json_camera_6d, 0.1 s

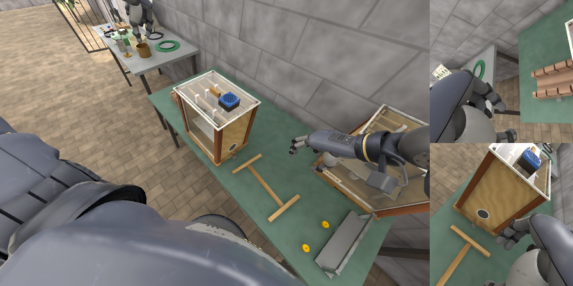R 265 51 425, -1 54 84, -62 -66 42, 51, tips 15 14 124, 24 80 125, 6 81 125, -10 40 67, -21 39 60. L -233 -352 468, -29 43 85, -36 78 -51, 16, tips 15 -25 124, 16 -68 126, 6 -43 74, -10 -40 66, -21 -39 59. Base. Head 21 56. Camera 1418, 0 -55 -83
{"right": {"position": [0.265, 0.051, 0.425], "rotation": [-0.785, 0.515, -0.345, -0.619, -0.663, 0.421], "gripper": 0.051, "thumb": [0.015, 0.014, 0.124], "index": [0.024, 0.080, 0.125], "middle": [0.006, 0.081, 0.125], "ring": [-0.010, 0.040, 0.067], "little": [-0.021, 0.039, 0.060]}, "left": {"position": [-0.233, -0.352, 0.468], "rotation": [0.886, 0.457, 0.073, -0.359, 0.779, -0.514], "gripper": 0.016, "thumb": [0.015, -0.025, 0.124], "index": [0.016, -0.068, 0.126], "middle": [0.006, -0.043, 0.074], "ring": [-0.010, -0.040, 0.066], "little": [-0.021, -0.039, 0.059]}, "base": [0.000, 0.000, 0.000], "head": [0.365, 0.985]}

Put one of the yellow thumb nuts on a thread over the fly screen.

{"right": {"position": [0.300, 0.091, 0.438], "rotation": [-0.785, 0.515, -0.344, -0.619, -0.658, 0.428], "gripper": 0.052, "thumb": [0.015, 0.014, 0.124], "index": [0.023, 0.080, 0.125], "middle": [0.006, 0.080, 0.125], "ring": [-0.010, 0.040, 0.066], "little": [-0.021, 0.039, 0.060]}, "left": {"position": [-0.233, -0.352, 0.468], "rotation": [0.886, 0.458, 0.074, -0.359, 0.779, -0.514], "gripper": 0.016, "thumb": [0.015, -0.025, 0.124], "index": [0.015, -0.068, 0.126], "middle": [0.006, -0.043, 0.073], "ring": [-0.010, -0.040, 0.066], "little": [-0.021, -0.039, 0.060]}, "base": [0.000, 0.000, 0.000], "head": [0.363, 0.984]}
